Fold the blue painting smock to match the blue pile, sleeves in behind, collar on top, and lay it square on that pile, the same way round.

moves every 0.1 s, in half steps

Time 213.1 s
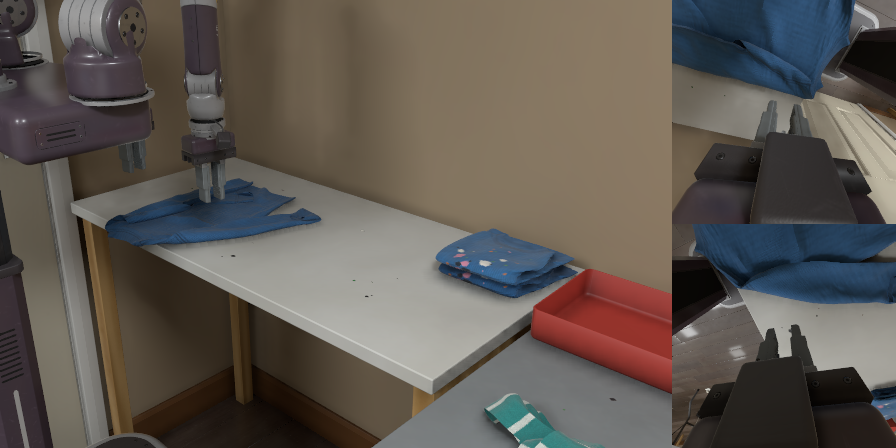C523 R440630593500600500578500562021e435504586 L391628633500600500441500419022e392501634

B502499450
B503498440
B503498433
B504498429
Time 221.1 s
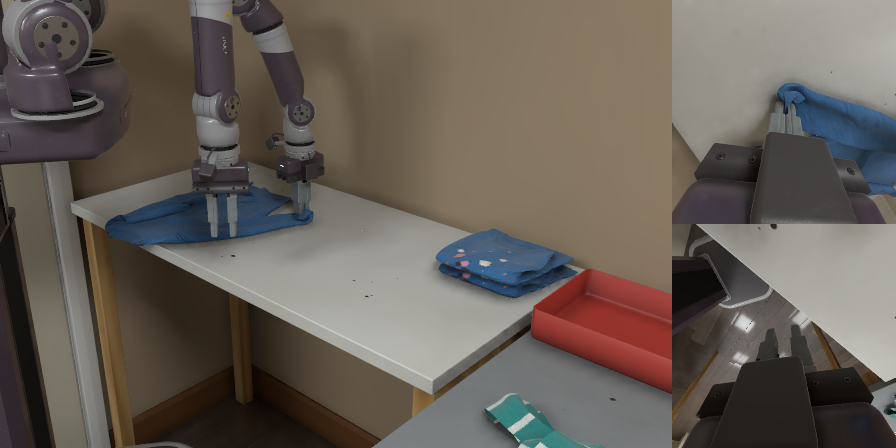C523 R452630550500600500599500511021e443504545 L482652631500600501420501440004e451532624

L487462498498496501500
L485460502500494500500
L480460502500494500500
L479460503500494500500
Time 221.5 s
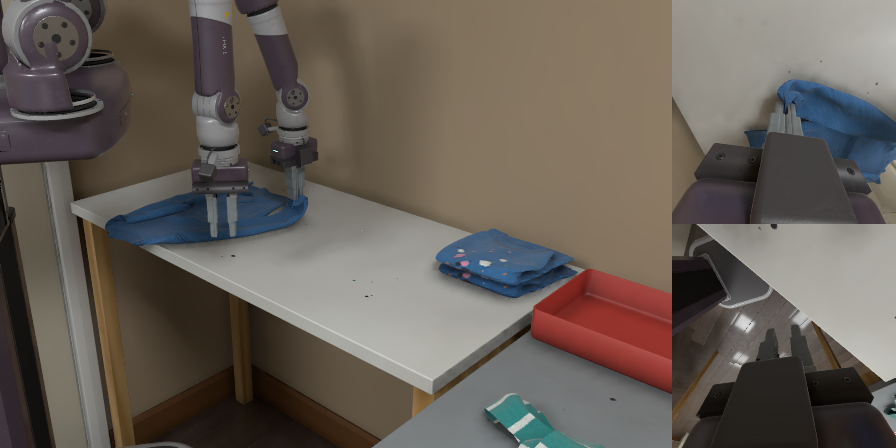C523 R452630550500600500599500511021e443504545 L478643631501600500423501437004e449524624

L476462507500488500500
L471464509499484503500
L466464512499482503500
L461466517500480500500
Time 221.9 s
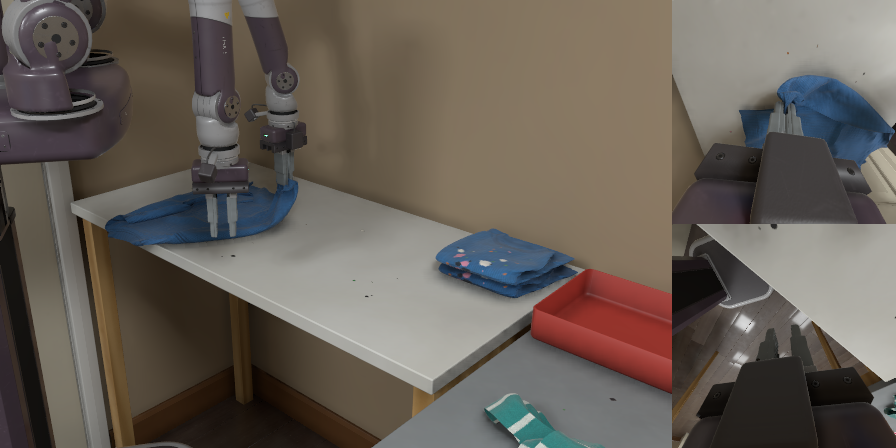C523 R452630550500600500599500511021e443504545 L472635634500600500431500428004e445515626

L457472522500478500500
L456476524501478502500
L458486528501476502500
L462496530500476500500
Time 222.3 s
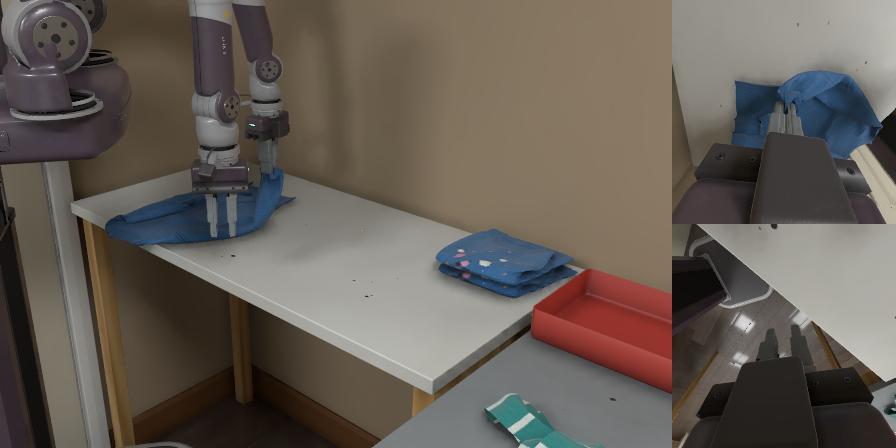C523 R452630550500600500599500511021e444504545 L464631639500600500443500418004e440509630

L464504534500474500500
L464508534500472500500
L464512534501474502500
L467514532501474502500
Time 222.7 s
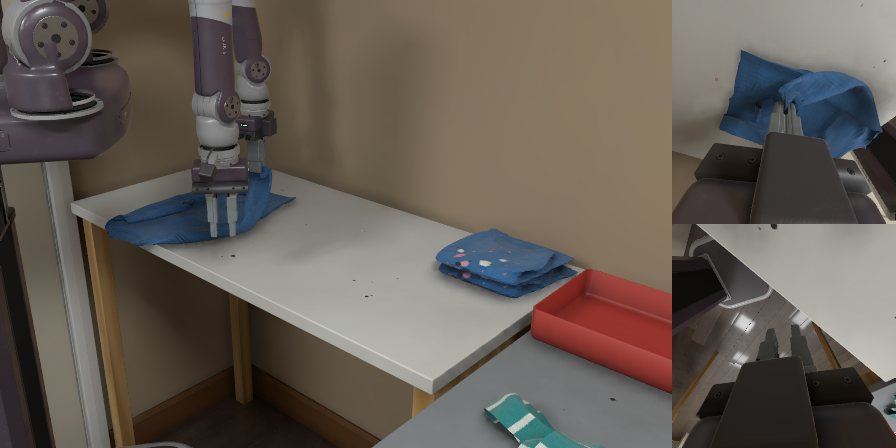C523 R452630550500600500599500511021e444504545 L455634648500600500462500407004e437509637

L471516530500474500500
L473518529497476499500
L477520524494480501500
L479522521492484502500
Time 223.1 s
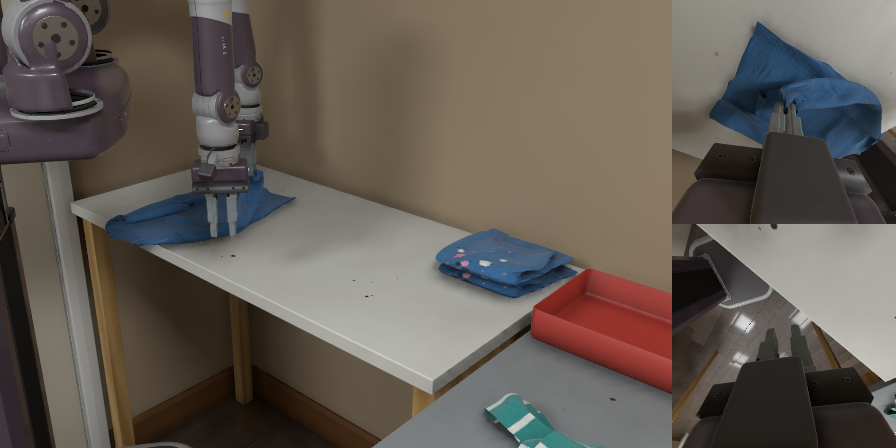C523 R452630550500600500599500511021e444504545 L451638653500600497477497403004e434513644

L484524520489486501500
L487526519489488501500
L488526516491488500500
L490524515491488500500
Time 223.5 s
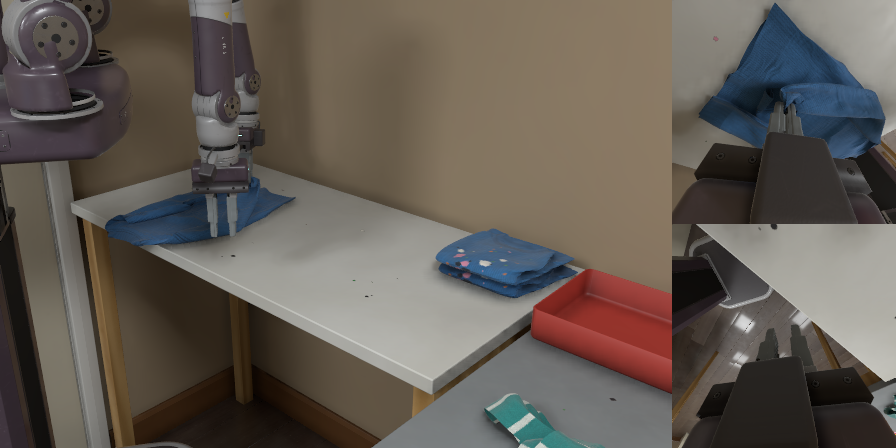C523 R452630550500600500599500511021e443504545 L447645658499599488488488401004e432520651

L493522513494490501500
L494520510494492501500
L495516507496494500500
L496512505497496499500
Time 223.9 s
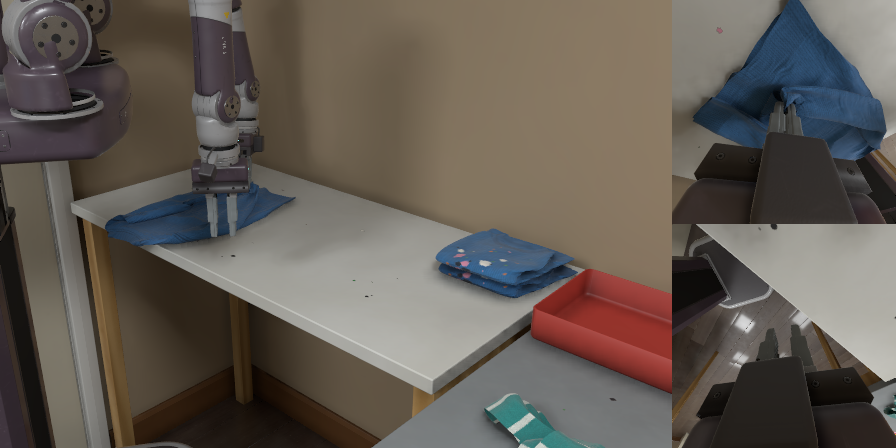C523 R452630550500600500599500511021e443504545 L447649660499599484493484402004e431526655

L497506502498496501500
hold
L499498498500500500500
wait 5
L498496497
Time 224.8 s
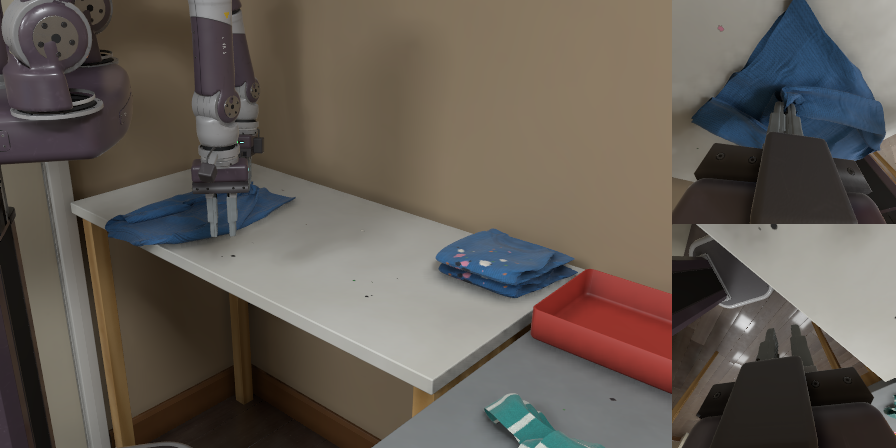C523 R452630550500600500599500511021e443504545 L447650661499598483495483402004e430527656

hold
hold
hold
R495498503500502500519 L499498498500500500524
R491498509500506500500
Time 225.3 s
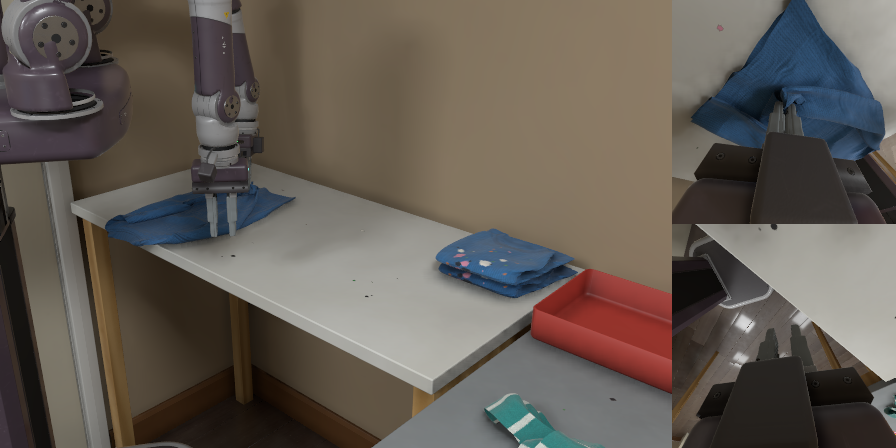C523 R451630550500600500599500511021e443504546 L446650661499598483495483402005e430527656

R490500515500508500500
R489500518500510500500
R487500521502512499500 L499492498502498499500
R483500523502514499500 L498482497502496499500
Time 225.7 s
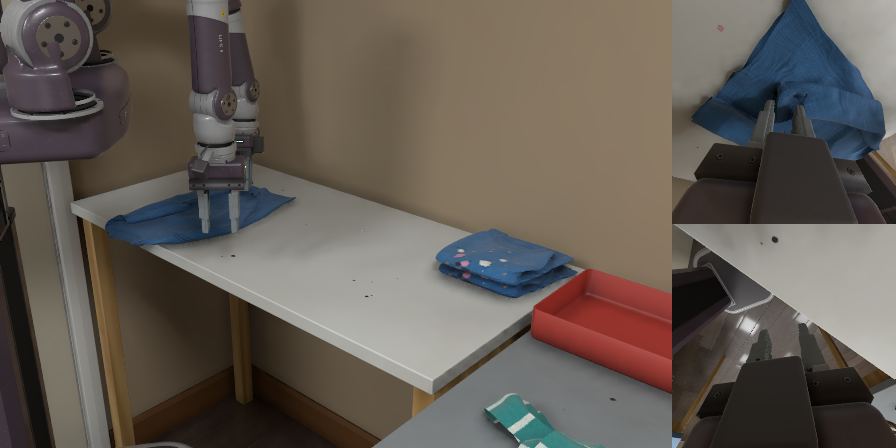C523 R449630555500600500600500503040e441504549 L447649661499599483495483402028e430526656

R481500527500516500500 L498476497503496501500
R480500530500518500500 L498472497503494501500
R479502532500518500500 L499470498503492501500
R479502532500520500500 L499470498504490500500
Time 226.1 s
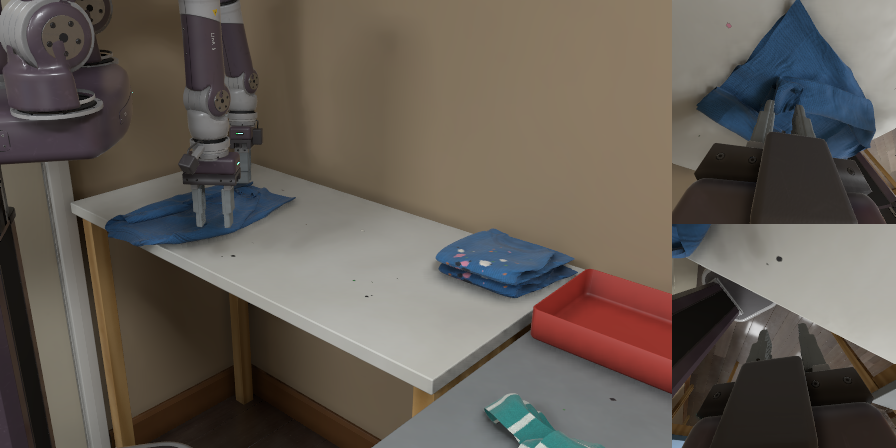C523 R445630562500600499599500490040e437504555 L446644661500599485500485401028e430521654

R477502533502522499500 L502474499504486500500
R477504536502522499500 L504478495503484501500
R476504539500522500500 L514480492503480501500
R476504539500522500500 L523482492505476502500
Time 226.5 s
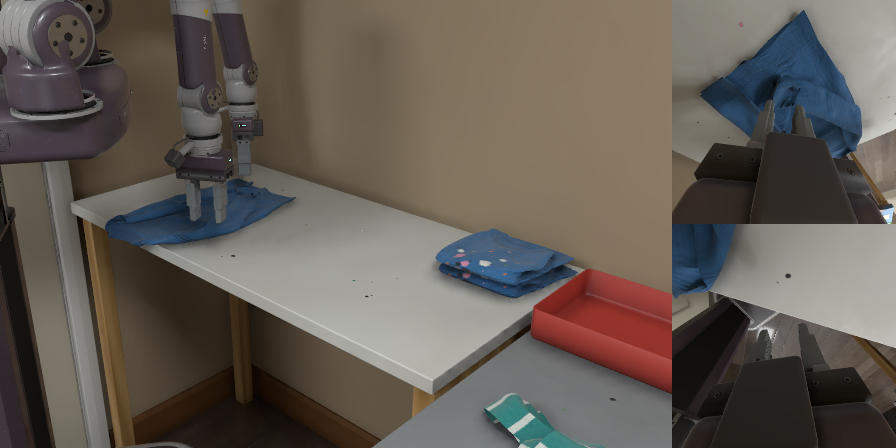C523 R441631570500600500597500475040e433505562 L447639660501599487510487401028e430516652

R476504539502522499500 L529484491505476502500
R476504539502524499500 L536484487505476502500
R478504538501524502500 L539486483505474502500
R478504538501524502500 L540488485504474500500
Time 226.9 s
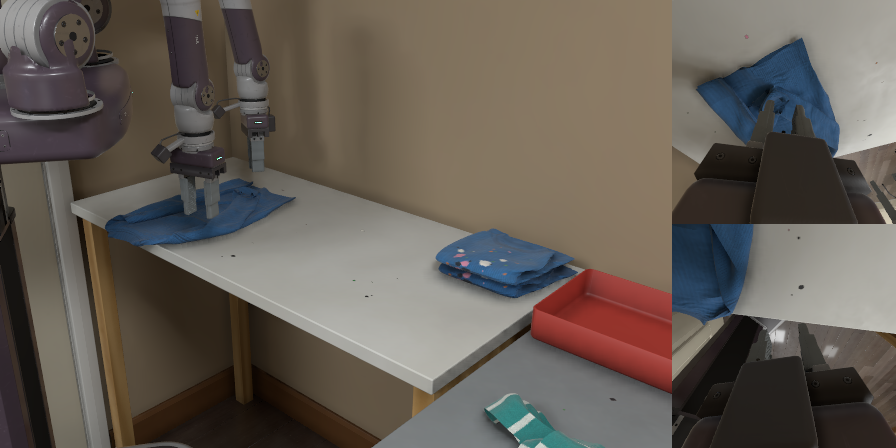C523 R436632580500600500590500456040e428507567 L456636658502600493531492405028e434513648

R477504536502524499500 L538492486504474500500
R478506535502524499500 L533494486505474502500
R480506534500524500500 L526496485504472503500
R481506531500524500500 L523498487503470501500
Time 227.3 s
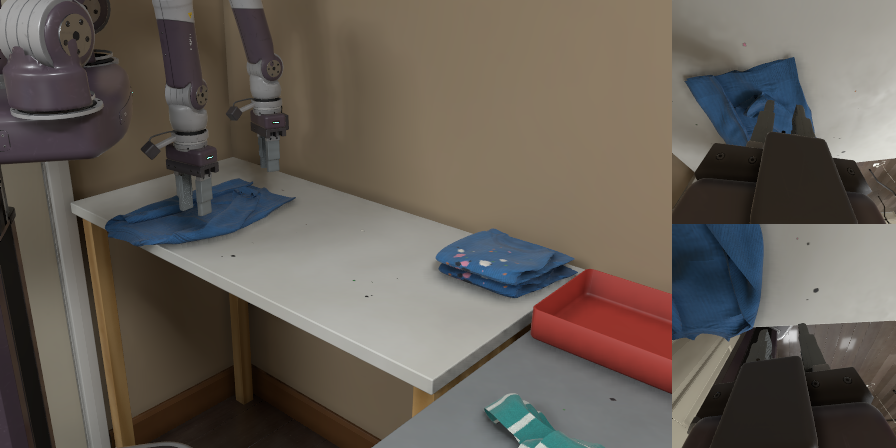C523 R431634589500600500580500440040e423509572 L463635655502600496550496413028e439513643

R482508529502522499500 L519502489503470501500
R482508526502522499500 L517502490504470503500
R484506525500520500500 L516502488504474503500
R485506522501516502500 L515504489503476501500
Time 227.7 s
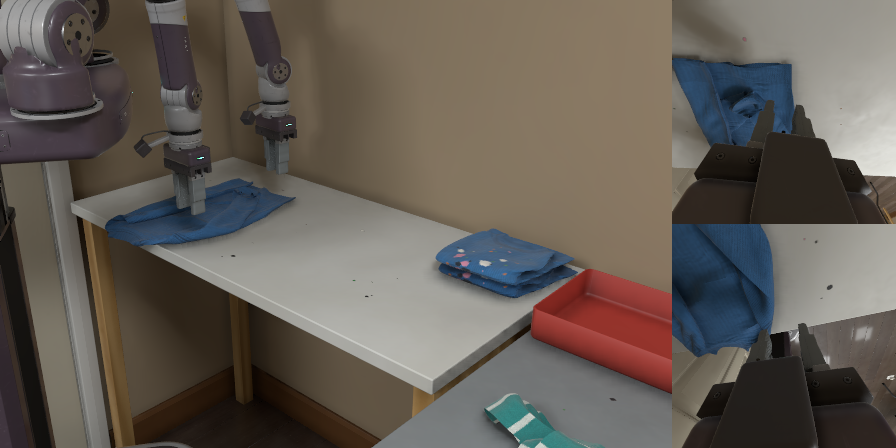C523 R428636595500600500569499428040e420512576 L468636653501600499567499426028e442515641

R486506517501514502500 L511504491503478501500
R490506515502514499500 L508504493503482501500
R491504512502510499500 L505502493500486500500
R493502508500508500500 L503502494500490500500
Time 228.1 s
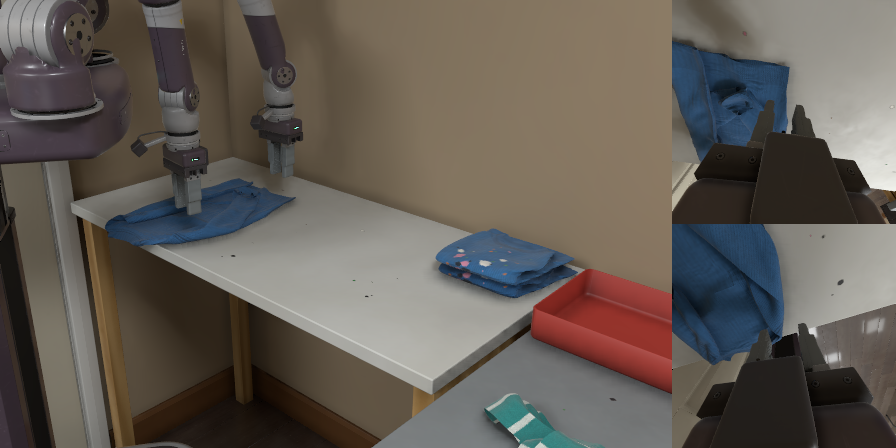C523 R426637598500600500562500422040e418514578 L470637652500600500577500436028e443516639

R496500505 L503500496
hold
hold
hold
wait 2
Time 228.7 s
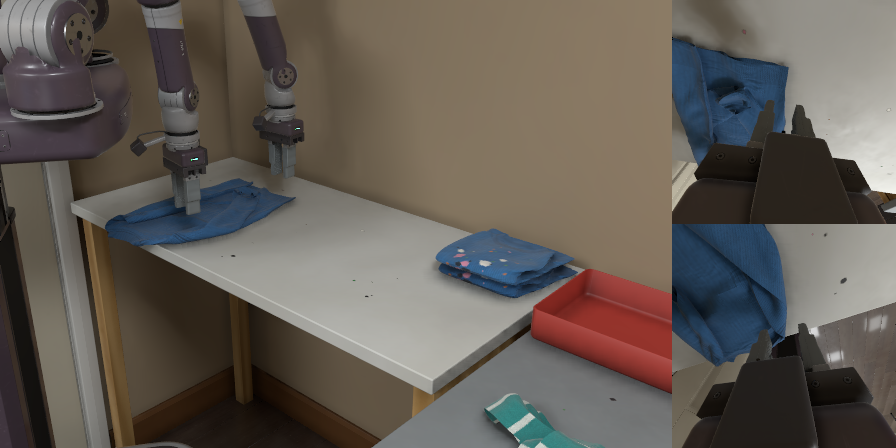C523 R425638600500600500560500420040e418514578 L470637651500600500579500438028e443517639

R500498496
hold
hold
R499500498
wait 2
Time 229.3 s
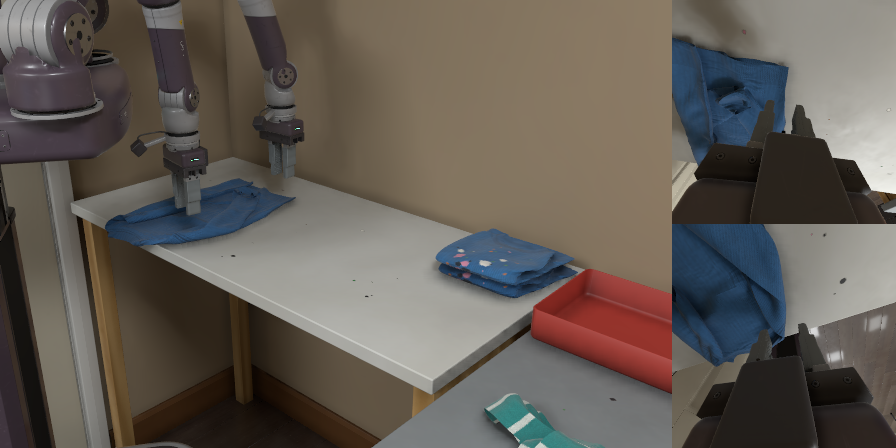C523 R425638599500600500560500420040e418514578 L470637651500600500579500438028e443517639

R501498497 L502498495 B500500501
R502498495500502500500 L507498492 B500500504
R504498491500504500500 L509498488500502500500 B499500507
R506498490500504500500 L512498484500504500500 B499501509
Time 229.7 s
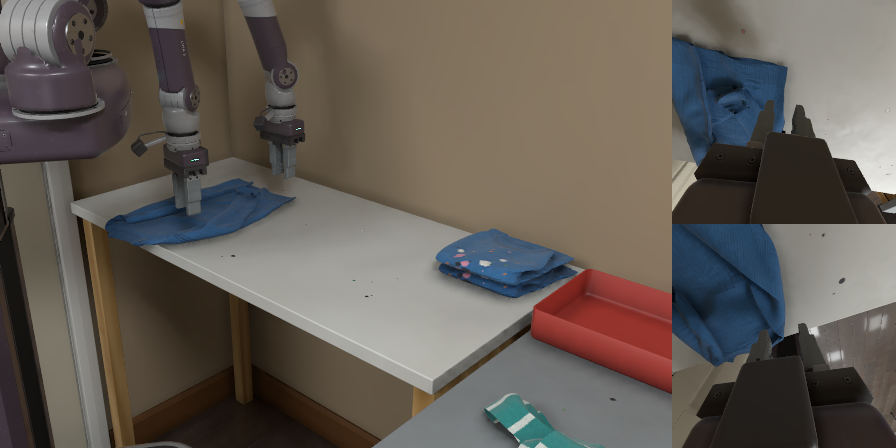C523 R426638599500600500560500420040e418514578 L471638651500600500579500438028e443517638

R508498489502504499500 L515498482500506500500 B499501511
R509498488502506499500 L521498479500506500500 B499501514
R511498487500506500500 L523498476500506500500 B498500516
R514500483500508500500 L526496472502508499500 B498500518
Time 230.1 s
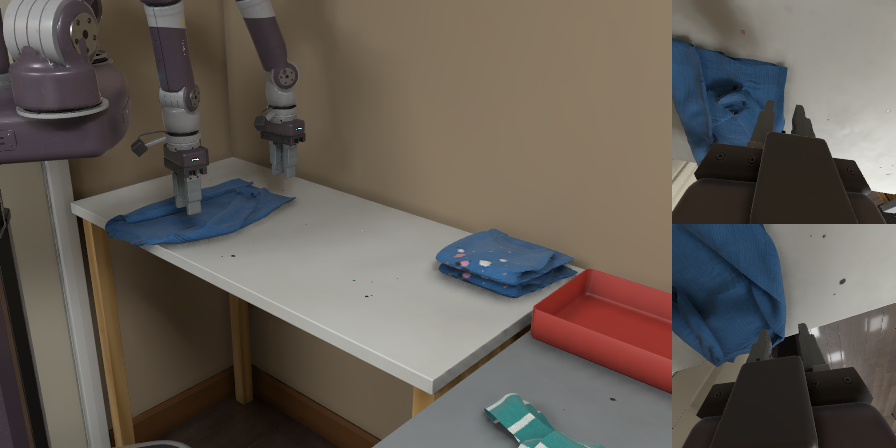C523 R426638599500600500560500420040e419514579 L471638651500600500579500438028e441518638

R514500481500508500500 L528496468502508499500 B498501520
R514498481500508500500 L530498467500508500500 B498501521
R514498481500508500500 L530500467499508498500 B498501522
R516498480500510500500 L533498465499510498500 B498501523
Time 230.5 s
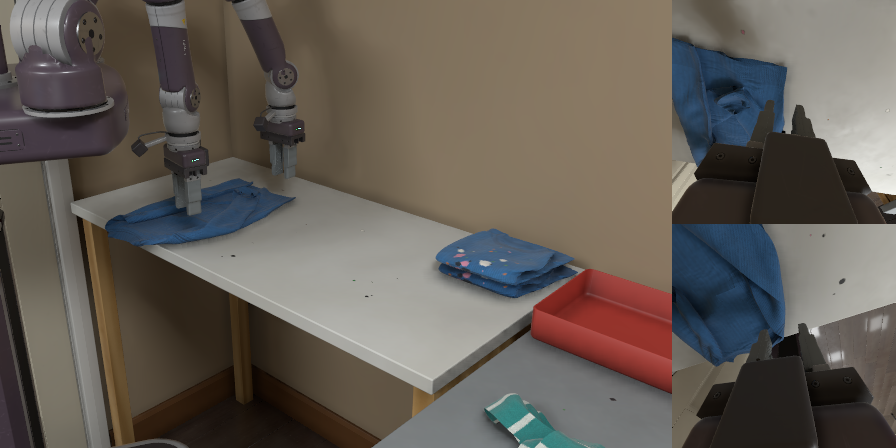C523 R426638599500600500560501420040e420513581 L471638651500600500579500438028e439519637

R516498480499510498500 L532498464500510500500 B497501523
R516498480499510498500 L533498465500510500500 B497501523
R516498480500508500500 L533496465500510500500 B498501523
R514500481500508500500 L532498466500508500500 B498501522
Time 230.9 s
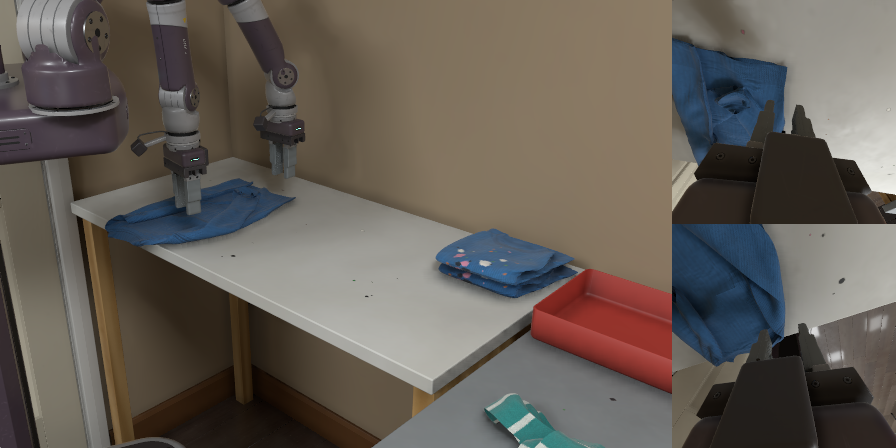C523 R426638599500600500560500420040e420513583 L471637651500600500578501438028e435522636

R515500482500508500500 L531498469499508498500 B498501521
R514498483500508500500 L529498470499508498500 B498501520
R512498484500508500500 L525498470500508500500 B498501518
R510498485500508500500 L522498474500506500500 B498501516
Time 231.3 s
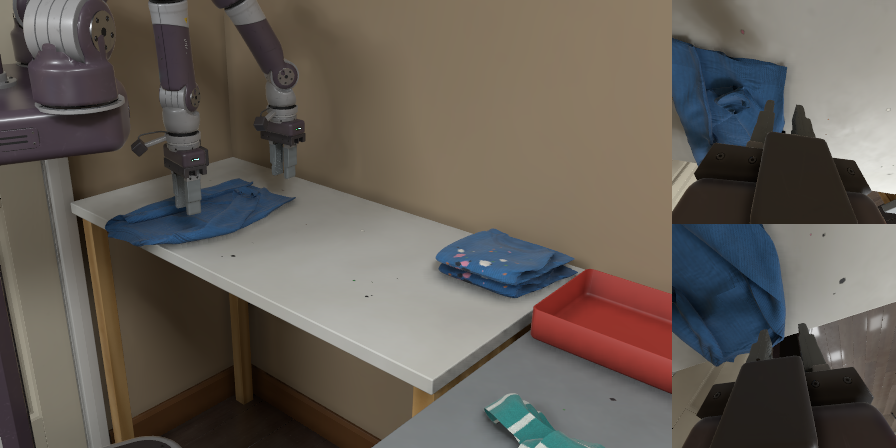C523 R426638599500600500560500420040e421512584 L471637651500600500578500438028e432524636

R510498485502506499500 L520498478500506500500 B499500515
R509498488502504499500 L517498481 B499500512
R506500490500504500500 L515498485500504500500 B499500510
R505500493 L509498488 B499501507
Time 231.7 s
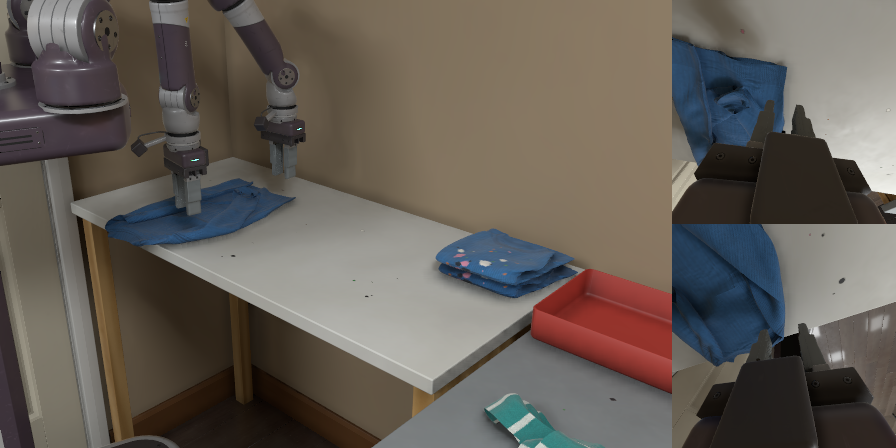C523 R426638599500600501559501420040e421512585 L471638651499600500579501438028e431525635

L505498493 B500500504
Re502496512
Re503496517
hold
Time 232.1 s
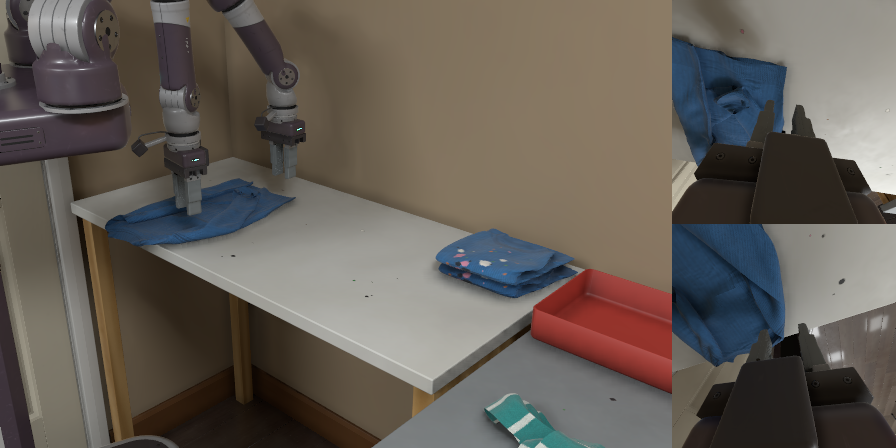C523 R426638599500600500560501420040e422512587 L471638651499600500579500438028e430526635

hold
hold
R497502499500502500500 L497502499
R497506502 L497508499500498500500
R495512503500504500500 L497514499
